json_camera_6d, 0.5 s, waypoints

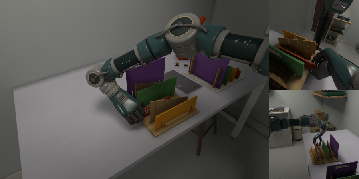R 17 98 684, 38 59 71, 60 42 -68, 16, tips 15 31 124, 21 62 125, 4 62 125, -12 63 122, -28 65 110. Base. Camera 544, -4 -79 -61
{"arm": {"position": [0.017, 0.098, 0.684], "rotation": [0.698, -0.689, 0.195, 0.604, 0.420, -0.677], "gripper": 0.016, "thumb": [0.015, 0.031, 0.124], "index": [0.021, 0.062, 0.125], "middle": [0.004, 0.062, 0.125], "ring": [-0.012, 0.063, 0.122], "little": [-0.028, 0.065, 0.110]}, "base": [0.000, 0.000, 0.000]}

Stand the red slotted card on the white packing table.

{"arm": {"position": [0.031, 0.092, 0.690], "rotation": [0.715, -0.640, 0.281, 0.627, 0.410, -0.662], "gripper": 0.016, "thumb": [0.015, 0.031, 0.124], "index": [0.021, 0.063, 0.126], "middle": [0.004, 0.062, 0.125], "ring": [-0.012, 0.063, 0.122], "little": [-0.028, 0.065, 0.110]}, "base": [0.000, 0.000, 0.000]}
